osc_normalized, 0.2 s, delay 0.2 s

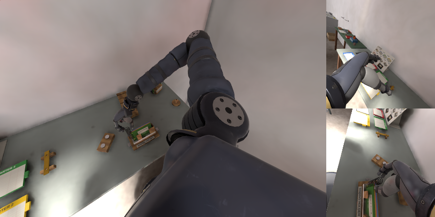R 403 -190 968, -24 11 -96, 79 60 -13, 32, tips 15 23 124, 24 70 125, 6 71 125, -10 40 66, -22 39 60. L 360 400 1288, 66 -62 -43, -73 -66 -17, 96, tips 15 12 123, 21 -106 124, 4 -106 125, -13 -107 122, -28 -104 102. Base. Head -57 52. Camera 91 -63 1490, 34 -52 -78, -84 -54 0

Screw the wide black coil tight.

[0.002, 0.001, -0.001, 0.083, -0.041, 0.362, 0.33, 0.000, 0.000, 0.000, 0.000, 0.000, 0.000, 0.000, 0.000, 0.000, 0.000, 0.000, 0.000, 0.000, 0.000, 0.000, 0.000, 0.000, 0.000, 0.000, 0.000, 0.000, -1.00, 0.000, 0.000, 0.000, 0.000, 0.000, 0.000, 0.000, 0.000, 0.000, 0.000, 0.000, 0.000, 0.000, 0.000, 0.000, 0.000, 0.000, 0.000, 0.000, 0.000]
